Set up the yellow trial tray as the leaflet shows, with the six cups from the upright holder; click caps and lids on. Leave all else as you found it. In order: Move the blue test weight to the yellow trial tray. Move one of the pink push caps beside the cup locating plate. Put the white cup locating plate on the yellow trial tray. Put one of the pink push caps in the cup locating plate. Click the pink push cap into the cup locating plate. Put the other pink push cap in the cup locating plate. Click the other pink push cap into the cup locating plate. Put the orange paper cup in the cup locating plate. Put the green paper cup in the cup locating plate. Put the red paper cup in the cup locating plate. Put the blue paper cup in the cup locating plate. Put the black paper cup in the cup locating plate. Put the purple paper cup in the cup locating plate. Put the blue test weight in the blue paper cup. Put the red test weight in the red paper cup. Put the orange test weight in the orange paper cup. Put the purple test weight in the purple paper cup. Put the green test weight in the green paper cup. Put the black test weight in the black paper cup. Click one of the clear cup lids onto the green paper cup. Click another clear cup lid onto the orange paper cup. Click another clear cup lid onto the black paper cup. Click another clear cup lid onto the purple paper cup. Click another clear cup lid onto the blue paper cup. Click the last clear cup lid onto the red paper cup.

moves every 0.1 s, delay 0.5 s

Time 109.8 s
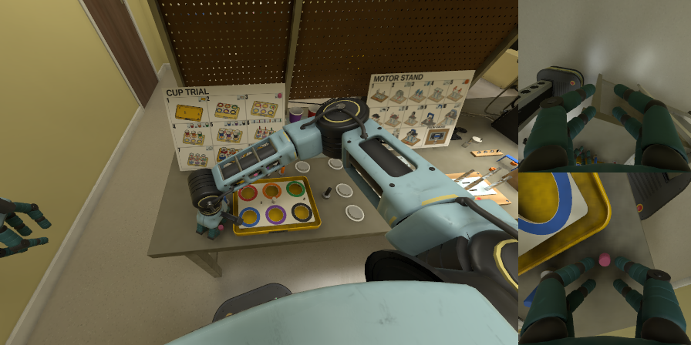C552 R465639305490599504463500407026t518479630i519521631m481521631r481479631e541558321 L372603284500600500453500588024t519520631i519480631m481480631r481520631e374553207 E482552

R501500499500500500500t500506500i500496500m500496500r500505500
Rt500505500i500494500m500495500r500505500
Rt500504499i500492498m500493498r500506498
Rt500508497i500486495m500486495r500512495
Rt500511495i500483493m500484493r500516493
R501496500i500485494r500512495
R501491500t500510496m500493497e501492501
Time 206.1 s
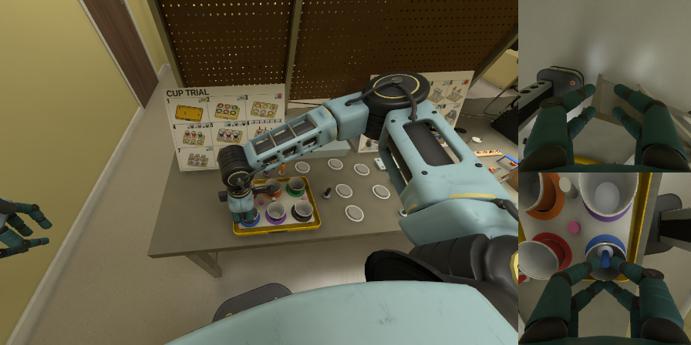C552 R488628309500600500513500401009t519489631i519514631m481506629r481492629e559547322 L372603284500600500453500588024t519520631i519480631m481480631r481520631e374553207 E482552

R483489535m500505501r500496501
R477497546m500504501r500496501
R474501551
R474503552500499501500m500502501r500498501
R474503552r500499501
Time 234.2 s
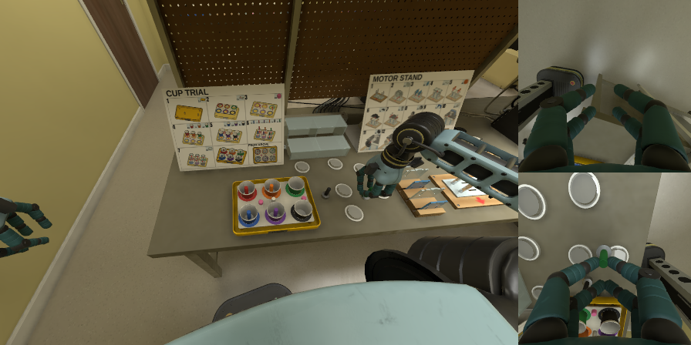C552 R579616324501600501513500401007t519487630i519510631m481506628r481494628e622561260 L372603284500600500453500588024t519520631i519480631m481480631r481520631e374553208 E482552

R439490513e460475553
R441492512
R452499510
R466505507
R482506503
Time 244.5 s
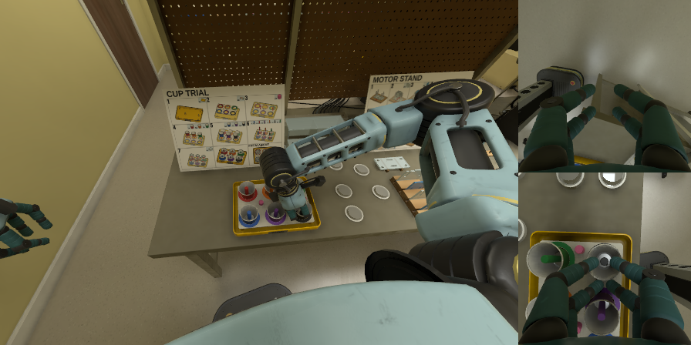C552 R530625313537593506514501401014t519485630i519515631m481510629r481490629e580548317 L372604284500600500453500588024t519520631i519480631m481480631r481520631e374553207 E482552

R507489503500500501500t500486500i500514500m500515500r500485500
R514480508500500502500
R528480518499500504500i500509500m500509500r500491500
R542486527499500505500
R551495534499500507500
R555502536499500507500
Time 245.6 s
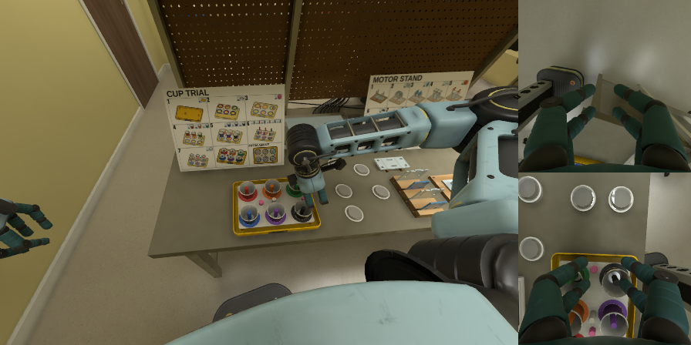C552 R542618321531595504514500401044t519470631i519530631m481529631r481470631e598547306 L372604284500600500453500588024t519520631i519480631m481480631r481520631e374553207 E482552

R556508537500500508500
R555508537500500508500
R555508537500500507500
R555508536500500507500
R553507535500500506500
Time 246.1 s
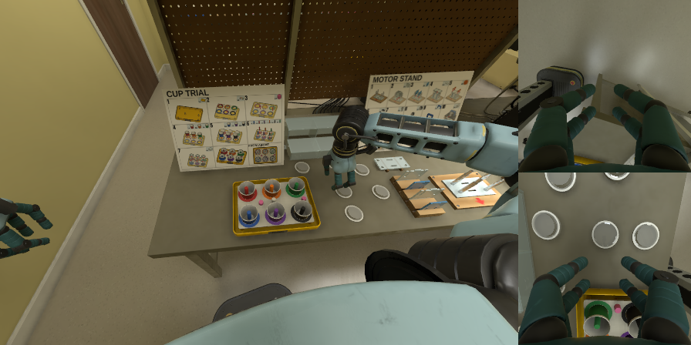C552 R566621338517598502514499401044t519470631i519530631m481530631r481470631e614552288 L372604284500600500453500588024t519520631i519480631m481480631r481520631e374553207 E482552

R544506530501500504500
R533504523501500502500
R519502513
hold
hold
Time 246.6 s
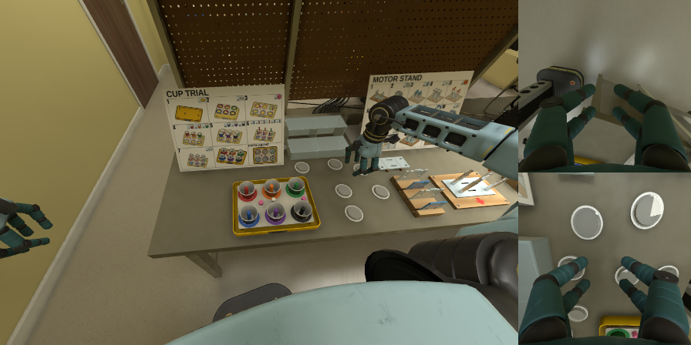C552 R589625354504600500514499401044t519470631i519530631m481530631r481470631e615554285 L372604284500600500453500588024t519520631i519480631m481480631r481520631e374553207 E482552

hold
hold
hold
hold
R501508499
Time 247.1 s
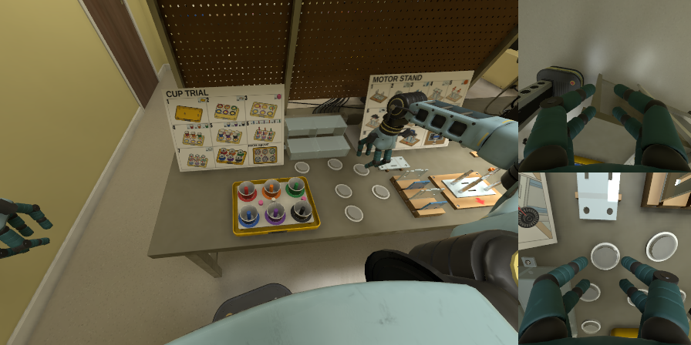C552 R603627363500600499514499401044t519470631i519530631m481530631r481470631e613553290 L372603284500600500453500588024t519520631i519480631m481480631r481520631e374553207 E482552

R502516498
R502523498
R501525498
R501524498
R500520498
R500512498
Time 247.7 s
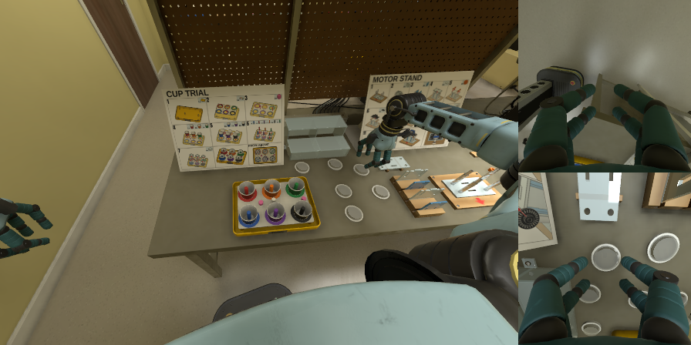C552 R603628364500600500514500401044t519470631i519530631m481530631r481470631e613554290 L372604284500600500453500588024t519520631i519480631m481480631r481520631e374553207 E482552

R500505499
hold
hold
Rt500501500i500499500m500499500r500501500
Rt500505500i500495500m500495500r500505500
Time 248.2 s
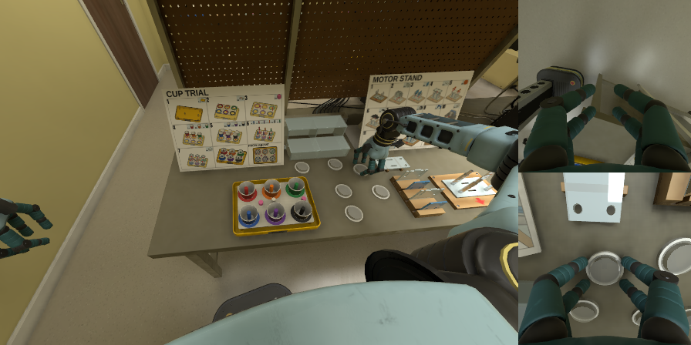C552 R603639363500600500514500401044t519470631i519530631m481530631r481470631e611555292 L372603284500600500453500588024t519520631i519480631m481480631r481520631e374553207 E482552

hold
Rt500505500m500495500r500505500
R500499499500500501500t500505500i500496500m500495500r500499500
Ri500496500m500495500r500499500
Rt500502500i500498500m500498500r500503500
Rt500505498i500494498m500493498r500509498
Rt500508497i500489497m500488496r500514496
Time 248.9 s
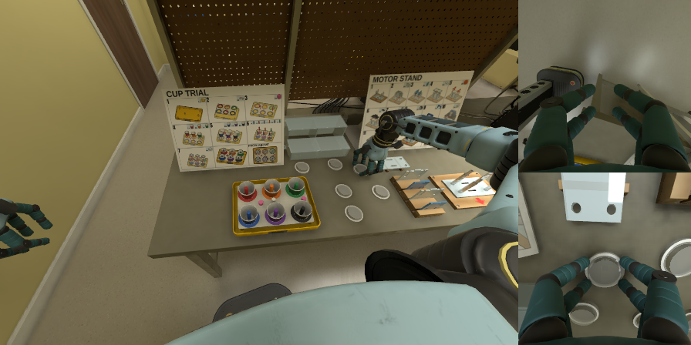C552 R603639363500600500514500401038t519473631i519527631m481527631r481473631e611556292 L372604284500600500453500588024t519520631i519480631m481480631r481520631e374553207 E482552

Rt500510497i500488497m500486496r500514496
Ri500488497
R500498499
R500494499
R497484498
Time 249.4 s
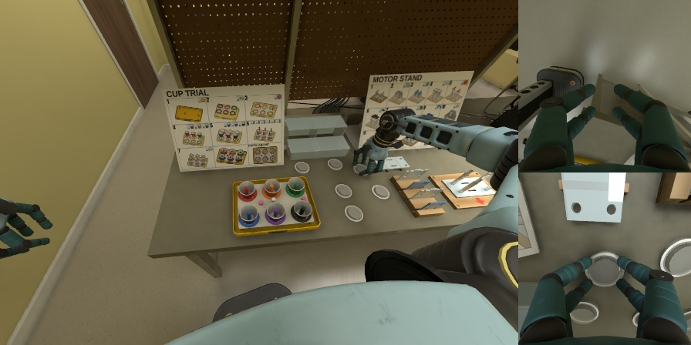C552 R603639363500600500514500401032t519476631i519524631m481525631r481475631e611556292 L372604284500600500453500588024t519520631i519480631m481480631r481520631e374553207 E482552

R492474496
R479470491
R463472485
R450478480
R443484477
R440488476
R439490476
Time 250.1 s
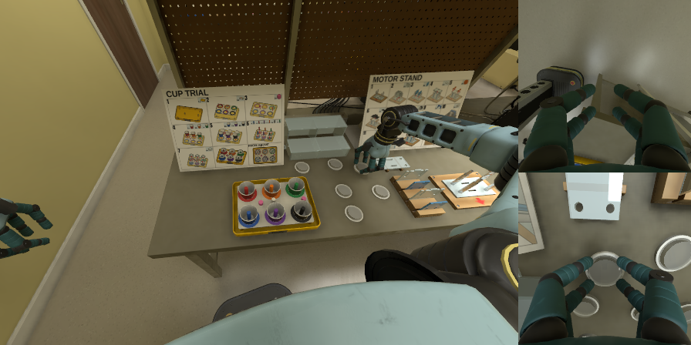C552 R601633362500600500514500401030t519477631i519524631m481525631r481477631e613554289 L372603284500600500453500588024t519520631i519480631m481480631r481520631e374553207 E482552

R439490475
R438490475e490494515 Le500501501
R439490475
R439490476
R440491475
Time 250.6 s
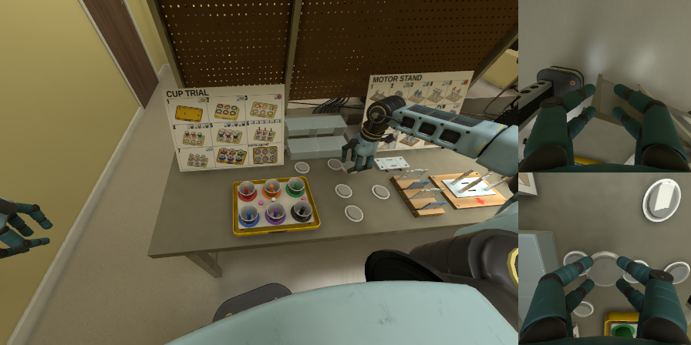C552 R582625355500600501514501401030t519477631i519524631m481525631r481477631e614554287 L372604284500600500453500588024t519520631i519480631m481480631r481520631e374553207 E482552

R440491476
R446492478
R456493482
R472496487
hold
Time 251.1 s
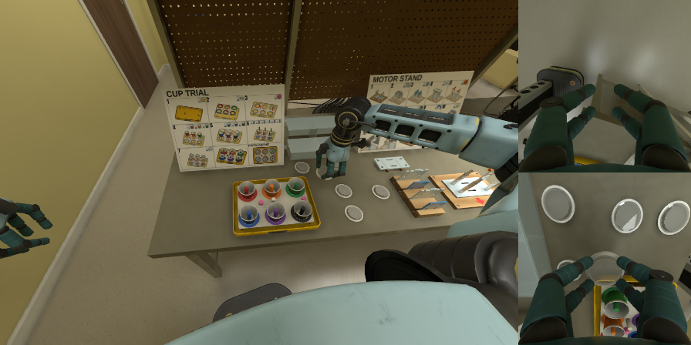C552 R555621345500600501514501401030t519477631i519524631m481525631r481477631e610552293 L372603284500600500453500588024t519520631i519480631m481480631r481520631e374553207 E482552

R496499497
hold
hold
hold
hold
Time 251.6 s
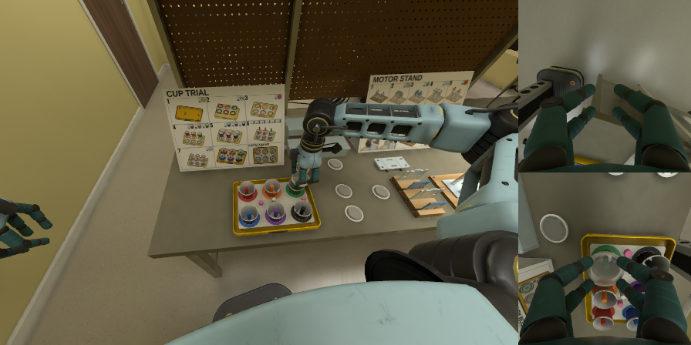C552 R533618336500600500514500401030t519477631i519524631m481525631r481477631e602550304 L372604284500600500453500588024t519520631i519480631m481480631r481520631e374553207 E482552

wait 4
R501505500
R501510500
R501512500
R501512499
R501510499
R501508499e497499502
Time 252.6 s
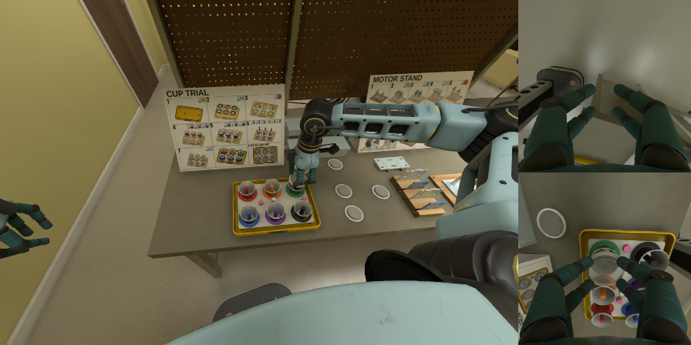C552 R532618336500600500514500401030t519477631i519524631m481525631r481477631e601550304 L372604284500600500453500588024t519520631i519480631m481480631r481520631e374553207 E482552

R501507499
R501506499
R501504499
hold
hold
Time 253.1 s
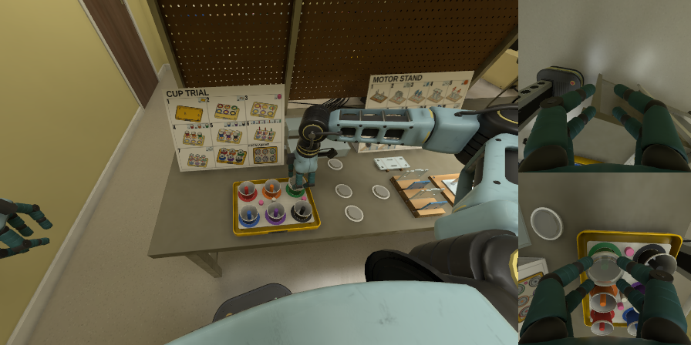C552 R532622336500600500514500401030t519477631i519524631m481525631r481477631e600551305 L372604284500600500453500588024t519520631i519480631m481480631r481520631e374553207 E482552

hold
R501505500
R501507499
R501509499
R501510499
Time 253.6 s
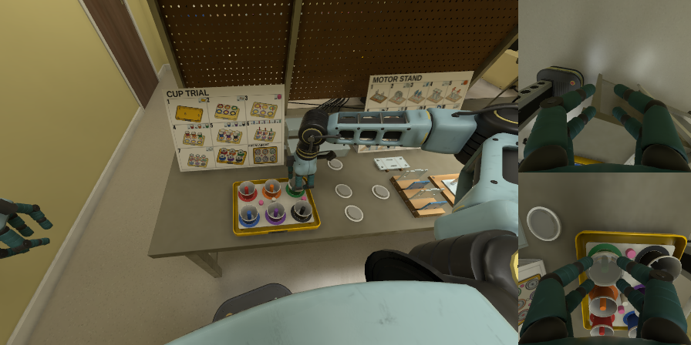C552 R532624336500600500514500401030t519477631i519524631m481525631r481477631e600551305 L372604284500600500453500588024t519520631i519480631m481480631r481520631e374553207 E482552

R501509500
hold
R501505500
R501502499
R501501499
hold
R501501499
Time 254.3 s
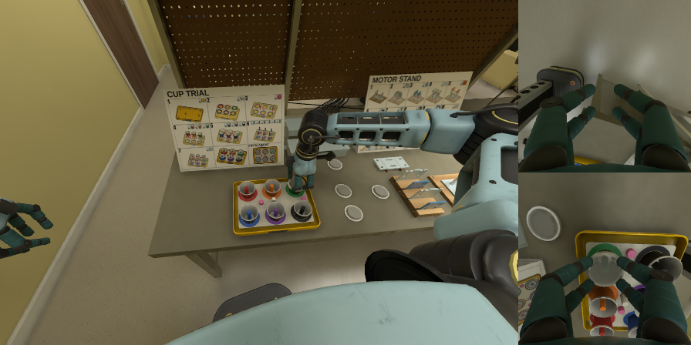C552 R532625337499600500514500401030t519477631i519524631m481525631r481477631e600551306 L372604284500600500453500588024t519520631i519480631m481480631r481520631e374553208 E482552

hold
hold
R501500499t499508498r500512497
R501498499t499504499i500492498m500491498r500508498
R501493499t499498500i500500499m500499500r500499500
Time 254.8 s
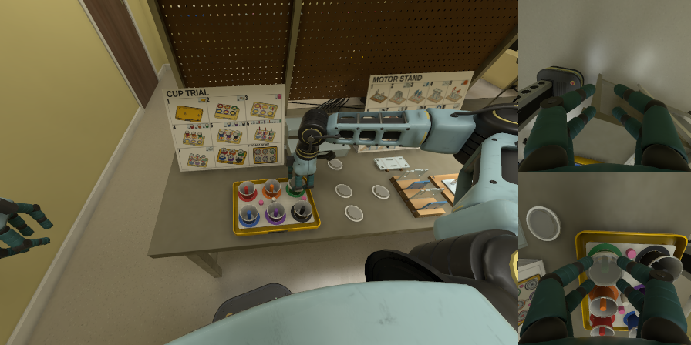C552 R532624336500600500514500401030t519477631i519524631m481525631r481477631e600551305 L372604284500600500453500588024t519520631i519480631m481480631r481520631e374553207 E482552

R501487500500501500500t500493500i500505500m500505500r500494500
R502481504500506500500t500493500i500507500m500506500r500493500
R504480509500513500500i500506501
R508486518500524500500
R511495525500533499500m500501500
R512502528500540499500
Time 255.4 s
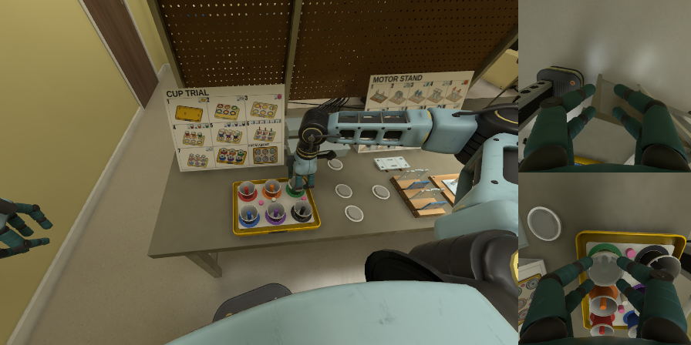C552 R532623336500600500514500401031t519476631i519524630m481525631r481476631e600551305 L372604284500600500453500588024t519520631i519480631m481480631r481520631e374553207 E482552

R512505528500543500500e494499505
R511506527501544500500
R510505526501544500500
R511506525501544499500
R511507525501543500500
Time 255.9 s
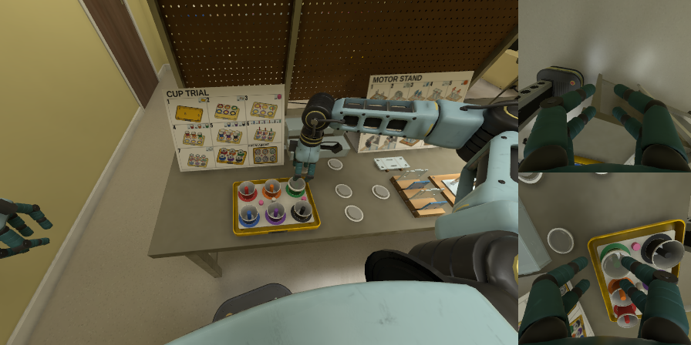C552 R535618343500600500483500402044t519470631i519530631m481530631r481470631e600550305 L372604284500600500453500588024t519520631i519480631m481480631r481520631e374553207 E482552

R511509527501543500500
R512511527501542500500
R510513523500535500500
R508514517500526500500
R505510510501515500500
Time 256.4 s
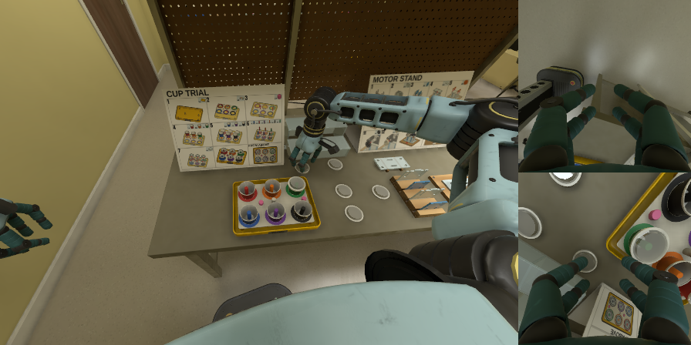C552 R539620355500600500424500434044t519470631i519531631m481530631r481470631e598550307 L372603284500600500453500588024t519520631i519480631m481480631r481520631e374553207 E482552

R503505504
hold
hold
R500500499
hold
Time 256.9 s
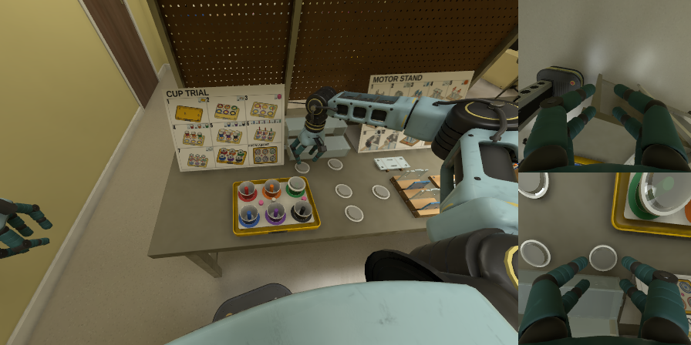C552 R544626366500600499401500484044t519470631i519531631m481530631r481470631e593553310 L372604284500600500453500588024t519520631i519480631m481480631r481520631e374553207 E482552

hold
R500507499e498500502
R501515498e495503504
R501523498e494506504
R501526498e494508504
R500524498
R501520499
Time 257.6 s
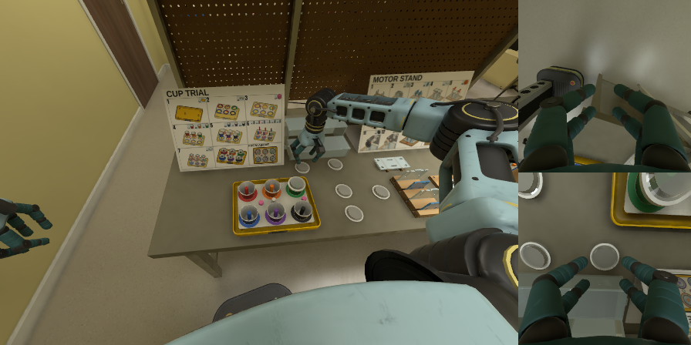C552 R544627366500600500401500486044t519470631i519531631m481530631r481470631e593553310 L372604284500600500453500588024t519520631i519480631m481480631r481520631e374553207 E482552

R501512499
R500506499
R500501499
hold
hold
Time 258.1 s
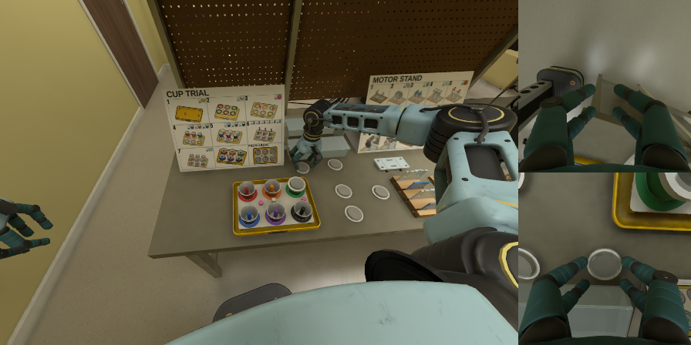C552 R544636366500600500401500486044t519470631i519531631m481530631r481470631e591555311 L372604284500600500453500588024t519520631i519480631m481480631r481520631e374553207 E482552

Rt500504500i500495500m500495500r500504500
hold
Rt500504500i500495500r500505500
Rt500504500i500495500m500495500r500504500
Rt500504500i500495500m500495500r500504500
Rt500504500r500504500
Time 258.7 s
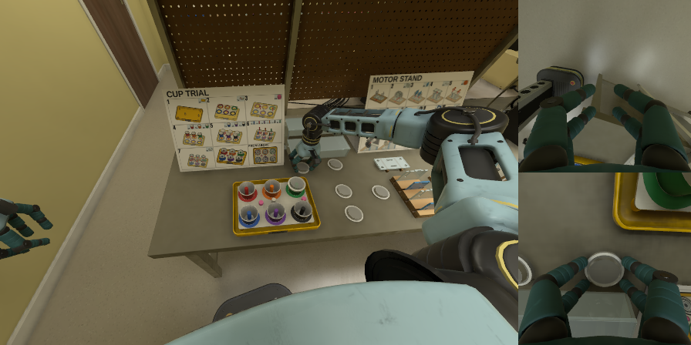C552 R544639366500600500401500486044t519470631i519530631m481530631r481470631e591556312 L372604284500600500453500588024t519520631i519480631m481480631r481520631e374553207 E482552

Ri500495498m500496499r500504499
Rt500505499i500491497m500491498r500509498
Rt500508498i500486496m500487496r500513496
hold
R501498499
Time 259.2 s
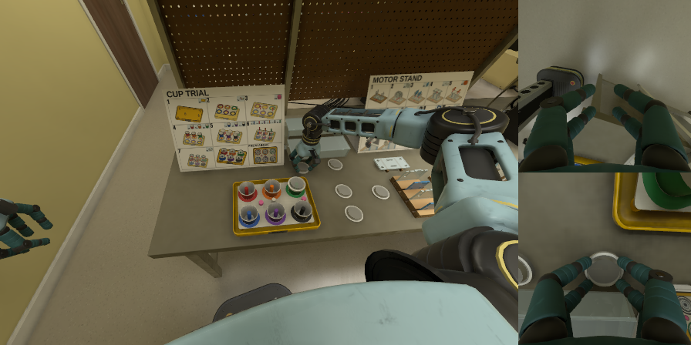C552 R544639366500600500401500486032t519476631i519524631m481524631r481475631e591556312 L372604284500600500453500588024t519520631i519480631m481480631r481520631e374553207 E482552

R501494499
R497487498t500507498i500489497m500489497r500511497
R490478496500498500500t500505499i500491498m500491498r500509498
R477473493500496500500
R462473488500492500500
R450474483500490500500i500491497
R447476477499488500500
R451476469499487500500e481488509
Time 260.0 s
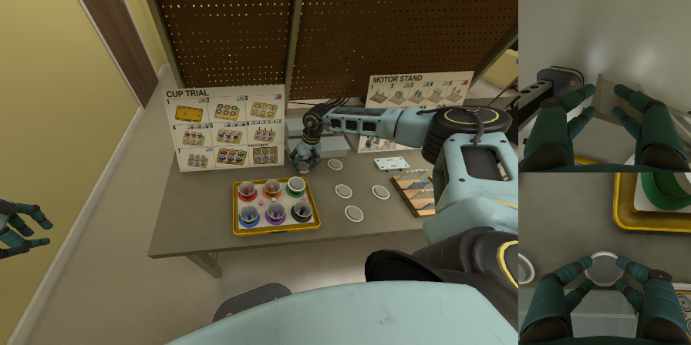C552 R544638366500600500401500486031t519476631i519523631m481523631r481475631e591556311 L372604284500600500453500588024t519520631i519480631m481480631r481520631e374553207 E482552

R459476459500486500500t500506498i500489497m500490497r500511497
R469477451500487501500t500507498i500488497m500489497r500512497
R477479445500488501500t499508497i500487496m500487496r500513496
R484486450499490500500
R489496461499493500500
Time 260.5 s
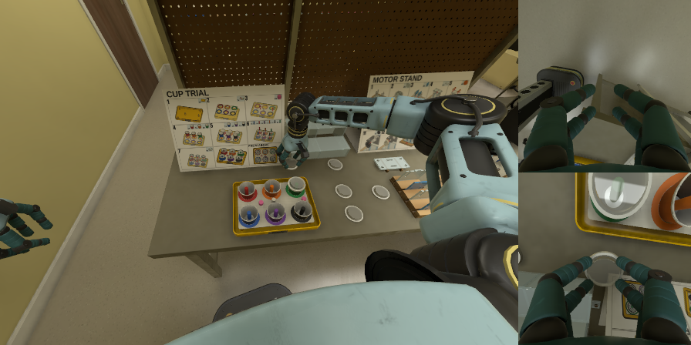C552 R527626360500600500403500474031t519476631i519523631m481523631r481475631e586552315 L372604284500600500453500588024t519520631i519480631m481480631r481520631e374553207 E482552

R493503475498496500500t500508498
R497504487
Rt500505499i500491498m500491498r500509498
hold
hold
